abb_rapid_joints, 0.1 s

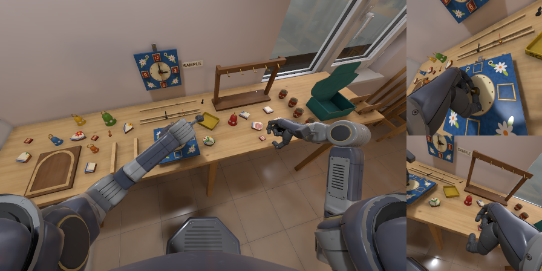R joints 81 30 -59 112 58 -87 -3, 435 -267 991, -1 34 -94, 98 17 6, 19, tips 17 23 107, 17 71 107, 6 43 74, -9 40 66, -21 39 59. L joints 25 35 -71 94 -5 -103 85, 490 132 888, 0 0 -100, -73 -68 0, 7, tips 18 -31 106, 18 -64 108, 7 -43 74, -10 -40 66, -21 -39 59. Torso joints 637. Base. Head 0 55. Camera 105 -1 1487, 57 0 -82, 0 -100 0
T_ROB_R: MoveAbsJ [80.9,30.4,-59.2,111.5,57.9,-87.2,-3.0], vmax, fine, tool0;
T_ROB_R: g_MoveTo 18.9;
T_ROB_R: Set_thumb [16.6,23.1,106.6];
T_ROB_R: Set_index [17.1,70.6,107.5];
T_ROB_R: Set_middle [6.5,43.4,74.1];
T_ROB_R: Set_ring [-9.5,40.0,65.8];
T_ROB_R: Set_little [-21.1,39.3,59.3];
T_ROB_L: MoveAbsJ [25.0,34.7,-70.7,93.9,-4.5,-103.3,84.6], vmax, fine, tool0;
T_ROB_L: g_MoveTo 7.3;
T_ROB_L: Set_thumb [17.8,-31.2,106.5];
T_ROB_L: Set_index [17.6,-63.5,107.9];
T_ROB_L: Set_middle [6.6,-43.5,74.1];
T_ROB_L: Set_ring [-10.3,-39.7,66.3];
T_ROB_L: Set_little [-21.4,-39.4,59.5];
Set_torso [636.8];
Set_base [0.0,0.0,0.0];
Set_head [-0.1,54.9];

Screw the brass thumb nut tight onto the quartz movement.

T_ROB_R: g_MoveTo 19.0;
T_ROB_R: Set_thumb [16.6,22.9,106.7];
T_ROB_R: Set_index [17.0,70.7,107.5];
T_ROB_R: Set_middle [6.5,43.4,74.2];
T_ROB_R: Set_little [-21.0,39.3,59.5];
T_ROB_L: MoveAbsJ [25.1,34.7,-70.7,93.8,-4.6,-103.2,84.5], vmax, fine, tool0;
T_ROB_L: g_MoveTo 0.0;
T_ROB_L: Set_thumb [18.4,-41.5,101.0];
T_ROB_L: Set_index [19.6,-52.0,101.4];
T_ROB_L: Set_middle [6.6,-43.5,71.6];
T_ROB_L: Set_ring [-10.3,-40.2,63.8];
T_ROB_L: Set_little [-21.4,-39.4,57.5];
Set_base [0.1,0.2,0.0];
